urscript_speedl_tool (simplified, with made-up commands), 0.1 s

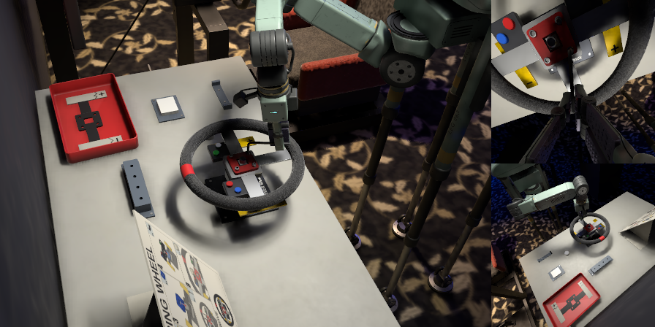R 106 838 894, 16 99 -1, 6 0 100, 5. Base. Camera 1844, 3 71 70, 100 -4 0

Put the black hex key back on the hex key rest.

speedl(in_tool([0.002, -0.018, 0.004, 0.06, 0.04, 0.31]), a=5)
rq_move(255)
set_base([0.000, 0.000, 0.00])
